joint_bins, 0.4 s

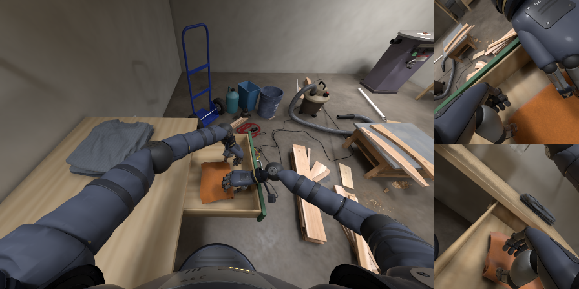R joints 28 42 -57 98 94 -47 -66, 412 -66 741, 1 30 -95, 4 95 30, 35, tips 15 22 124, 21 71 125, 4 72 126, -12 72 121, -27 74 109. L joints 68 -6 -93 40 92 -59 -51, 567 -73 741, 1 30 -95, 4 95 30, 34, tips 15 -22 124, 21 -71 125, 4 -71 125, -13 -72 122, -28 -74 109. Torso joints 680. Base. Head 0 49. Camera 128 -1 1389, 66 0 -75, 0 -100 0

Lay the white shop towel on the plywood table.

147 129 120 153 94 117 183 92 128 128 128 128 128 128 128 128 128 128 128 128 128 128 128 135 154 139 167 131 125 137 90 128 128 128 128 128 128 128 128 128 128 128 128 128 128 128 128 128 128 128 128 128
